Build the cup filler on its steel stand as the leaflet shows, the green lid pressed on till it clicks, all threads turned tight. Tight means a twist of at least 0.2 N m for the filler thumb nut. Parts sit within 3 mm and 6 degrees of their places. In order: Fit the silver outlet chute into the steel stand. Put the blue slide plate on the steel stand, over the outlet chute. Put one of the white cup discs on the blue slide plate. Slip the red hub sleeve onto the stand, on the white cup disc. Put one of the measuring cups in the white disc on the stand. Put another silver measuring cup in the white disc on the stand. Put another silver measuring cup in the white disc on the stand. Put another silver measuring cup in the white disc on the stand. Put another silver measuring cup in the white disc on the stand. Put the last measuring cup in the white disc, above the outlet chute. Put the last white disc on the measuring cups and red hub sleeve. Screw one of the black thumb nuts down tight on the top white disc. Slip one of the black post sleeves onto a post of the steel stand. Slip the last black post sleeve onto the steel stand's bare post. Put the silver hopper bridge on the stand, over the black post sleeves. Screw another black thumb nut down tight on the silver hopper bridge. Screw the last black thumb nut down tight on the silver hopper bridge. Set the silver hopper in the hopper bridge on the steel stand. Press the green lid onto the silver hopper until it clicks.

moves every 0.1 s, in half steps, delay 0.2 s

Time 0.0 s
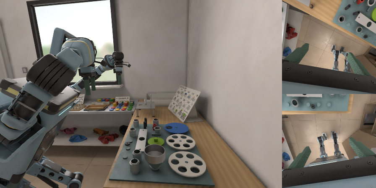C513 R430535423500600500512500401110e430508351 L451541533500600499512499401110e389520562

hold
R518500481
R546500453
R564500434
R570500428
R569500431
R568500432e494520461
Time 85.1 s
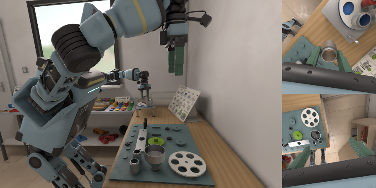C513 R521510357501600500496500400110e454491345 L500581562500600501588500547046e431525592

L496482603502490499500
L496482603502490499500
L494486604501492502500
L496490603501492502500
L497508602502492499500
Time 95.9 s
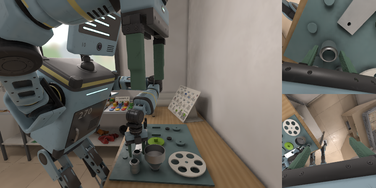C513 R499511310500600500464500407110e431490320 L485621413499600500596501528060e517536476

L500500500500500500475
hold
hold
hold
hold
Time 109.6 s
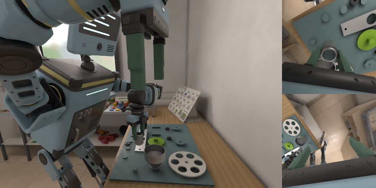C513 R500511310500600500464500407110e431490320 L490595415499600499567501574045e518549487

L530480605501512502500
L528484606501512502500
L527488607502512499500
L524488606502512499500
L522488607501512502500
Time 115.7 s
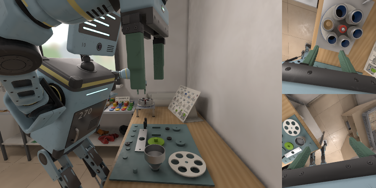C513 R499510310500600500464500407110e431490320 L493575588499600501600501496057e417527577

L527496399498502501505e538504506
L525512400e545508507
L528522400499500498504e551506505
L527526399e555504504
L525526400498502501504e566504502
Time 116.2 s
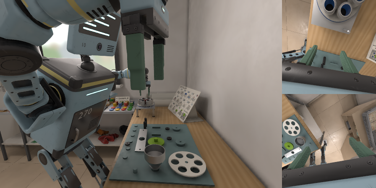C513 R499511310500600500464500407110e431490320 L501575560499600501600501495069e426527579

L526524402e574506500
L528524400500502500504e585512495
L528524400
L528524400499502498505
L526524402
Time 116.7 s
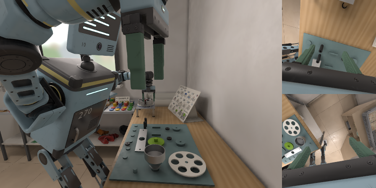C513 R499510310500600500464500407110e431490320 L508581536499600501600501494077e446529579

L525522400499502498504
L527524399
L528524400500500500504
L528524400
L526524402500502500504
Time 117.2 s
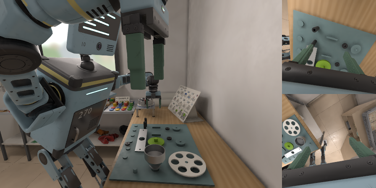C513 R499510310500600500464500407110e431490320 L517589506500600501600500493090e473533571

L526524402
L528524400499502498500
L525524400e569520419
L525524400
L528522400499502498500
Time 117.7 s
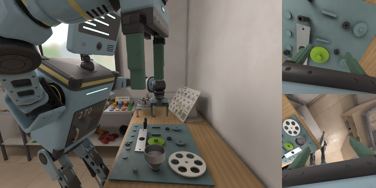C513 R499510310500600500464500407110e431490320 L524595481499600501600501492094e497541552

L528524400
L525526400
L527524399
L528524400499502498500
L528524400
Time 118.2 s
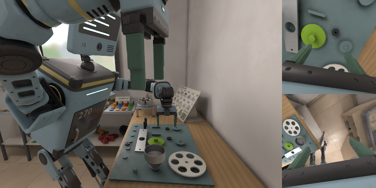C513 R499510310500600500464500407110e431490320 L532602454499600501600501491094e513546527

L526524402
L526528402497502499500
L529532402
L528536403
L528538403
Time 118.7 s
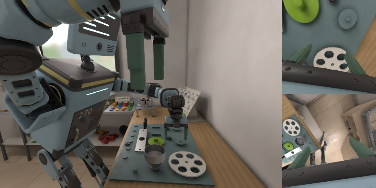C513 R499511310500600500464500407110e431490320 L540610424499600500599501489094e518551500

L525540414499502498500
L520540432
L513532458
L507516481
hold
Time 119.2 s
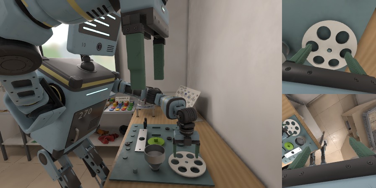C513 R499511310500600500464500407110e431490320 L546619403499600500599501488094e513554471

hold
hold
L501512502
L501522502
L500522500
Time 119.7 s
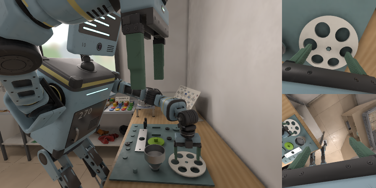C513 R499510310500600500464500407110e431490320 L547622400500600500599500488094e512555468

L500516500
hold
L500502500
L500500500500500500470
hold
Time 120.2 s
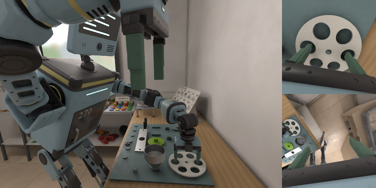C513 R499511310500600500464500407110e431490320 L547626401500600500599500488094e511557467

hold
hold
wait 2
L501480504
L499460513
L493450545
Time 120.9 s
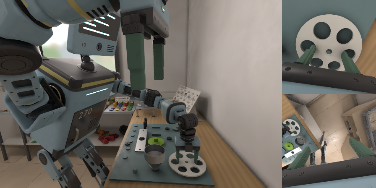C513 R499511310500600500464500407110e431490320 L547626400500600500599500488073e511557467

L485452572501500502500
L484454592
L480458597
L477462601e513478611
L478464602
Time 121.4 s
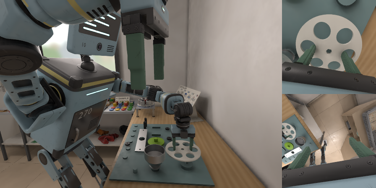C513 R500510311500600500464500407110e431490320 L545614414500600500599500488073e517553485

L478468602
L478472602
L477474604
L478474605
L478474605
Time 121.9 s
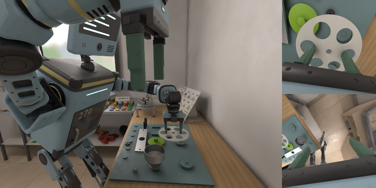C513 R499511310500600500464500407110e431490320 L539606439500600500599500488073e516548515

L478474602501498502500
L478476602
L478476602
L480474604
L480474604
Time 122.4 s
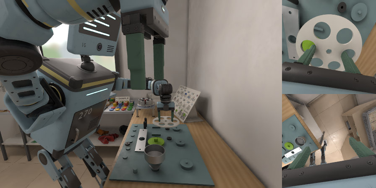C513 R499511310500600500464500407110e431490320 L532598470500600500599500489073e506544542

L478474602
L478476602
L478476602
L480474601
L480474601500498500500
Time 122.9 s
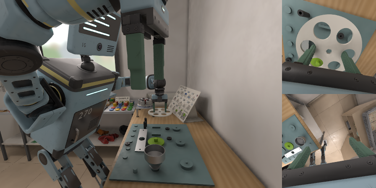C513 R499511310500600500464500407110e431490320 L526591498500600500599500489073e486537563

L478476602
L478476602
L480474601e418488527
L481474603
L480476601
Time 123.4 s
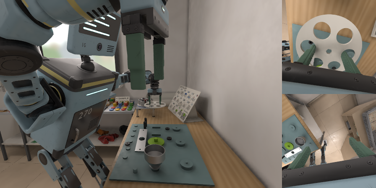C513 R499511310500600500464500407110e431490320 L520585523500600500599500490073e461530576

L478480602
L480482604
L480490604e443496504
L480496604500498500500e453504502
L481498606
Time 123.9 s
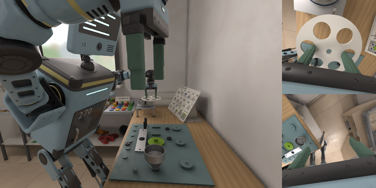C513 R499511310500600500464500407110e431490320 L514579551500600500599500490073e441527580

L480500604
L480502604
L481504603e483502499
L481516603e490504499
L481530596e498508501
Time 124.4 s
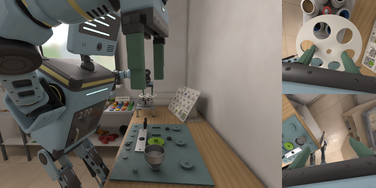C513 R499510310500600500464500407110e431490320 L507578583500600500600500491073e431527579

L488542573
L493548545
L496532519
L501510504
hold
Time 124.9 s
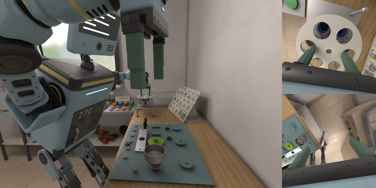C513 R499510311500600500464500407110e431490320 L503585604499600500600501491073e430529580

hold
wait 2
L499502498500498500500
L498506497
L498508497
L499506498
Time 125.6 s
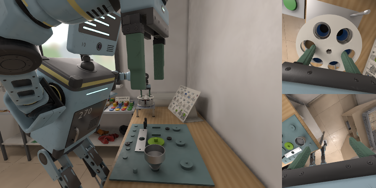C513 R499511310500600500464500407110e431490320 L502588606500600501600501491073e430529580

L500506500
L500506500
L502508499
L502508499
L500506500
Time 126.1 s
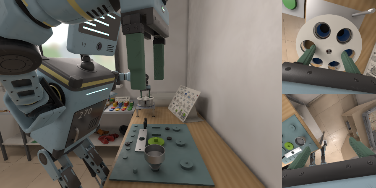C513 R499511310500600500464500407110e431490320 L502590605499600501600501492073e430529580

L498504501
hold
L500500500
hold
hold
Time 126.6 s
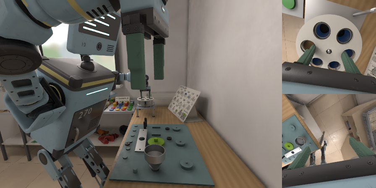C513 R499511310500600500464500407110e431490320 L502592605499600501600501492073e430529580

hold
L500502500499500498500
L500506500
L500508500
hold
L500502500
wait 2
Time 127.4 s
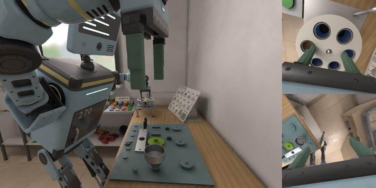C513 R499511310500600500464500407110e431490320 L502594605500600501600500492073e430529580

L500502500500500500513
hold
hold
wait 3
L501490494500496500500
L505466482500490500500e494498499
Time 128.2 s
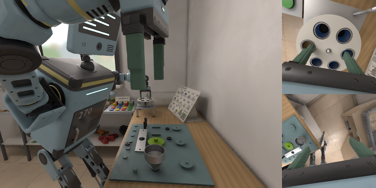C513 R499511310500600500464500407110e431490320 L502594605500600501600500492085e430529580

L512452464499480498500e497498499
L519458445500470500500e504494499
L523468433500464500494e510494501
L525474431500462500500e510496501
L523478433498462501494e517498501
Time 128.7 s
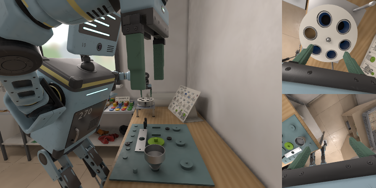C513 R499511310500600500464500407110e431490320 L505586598500600501600500506086e430528579

L523482433498462501500
L525480431500462500494
L525480431500462500500
L523490433500462500494
L523504433500462500500
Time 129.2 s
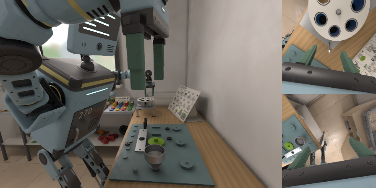C513 R499511310500600500464500407110e431490320 L512579579500600501591500541068e435527580

L523520430497462499494e537510498
L525534431497462499500
L525542431500462500494
L525542431500462500500
L523542430500462500495
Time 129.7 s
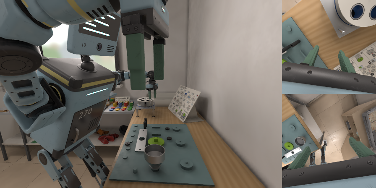C513 R499511310500600500464500407110e431490320 L519582560500600500571500571056e444528579

L523542433500462500500
L523542433500462500500
L525542431499462498500
L523542430500462500500
L525540431500462500500
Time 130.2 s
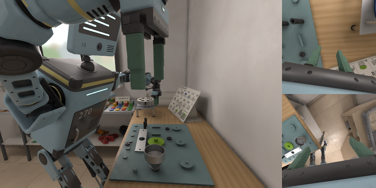C513 R499510310500600500464500407110e431490320 L526594542500600501541499591045e458530577

L525542431500462500500
L523542433500462500500
L523542433499462498500
L525542431499462498500
L525542431500462500500e558522460
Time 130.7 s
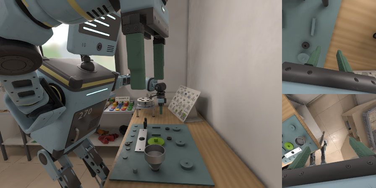C513 R499511310500600500464500407110e431490320 L533606523499600501507499600045e475536570

L525544431500462500500e557522456
L524546434500464500500e553524453
L517550446500470500500
L512538464499480498500
L506518484
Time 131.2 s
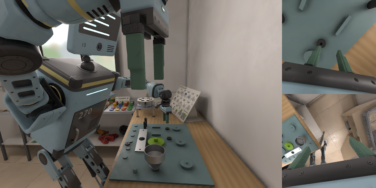C513 R499511310500600500464500407110e431490320 L539618504499600501471499596045e490543559

hold
L500498500500500500500
hold
hold
L500512500
L498524501
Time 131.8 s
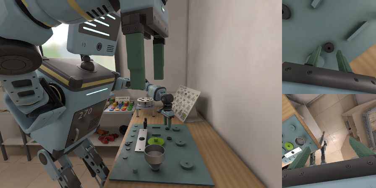C513 R499510310500600500464500407110e431490320 L541623499500600500463499593045e494545555

L498530501
L500526500
L500516500
hold
hold
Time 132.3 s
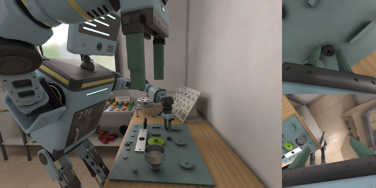C513 R499511310500600500464500407110e431490320 L541629499500600500463500593045e495547554

L500500500500500500476
hold
hold
hold
hold
hold
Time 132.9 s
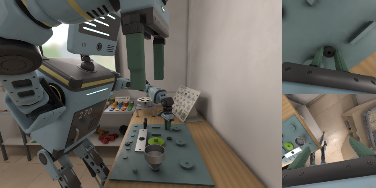C513 R499511310500600500464500407110e431490320 L541629500500600500463499593031e495547554

L500478500
L498456504500498500500
L490444525500486500500
L481442548500474500500
L478444562500466500500
L476450566501464502500
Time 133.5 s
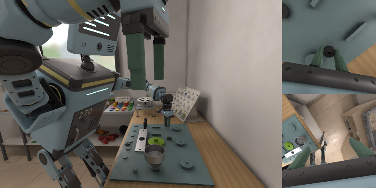C513 R500511310500600500464500407110e431490320 L540622502500600501459499591031e492545557

L477456567501464502500
L477458567500464500500
L477460567498462501500
L477460567500462500500
L475460569501464502500
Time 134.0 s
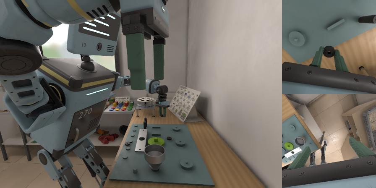C513 R499511310500600500464500407110e431490320 L534609517500600501434499575031e477537569

L476458566501464502500
L476458566500462500500
L476460566500464500500e441488519
L477460567500464500500e448496515
L477460567500462500500e448494512
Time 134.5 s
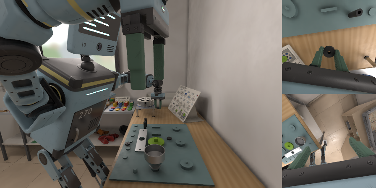C513 R499511310500600500464500407110e431490320 L527596537500600501410500544031e461531576

L477460567500462500500
L475462569501464502500
L479458566501464502500
L479460566500464500500
L479468566500464500500
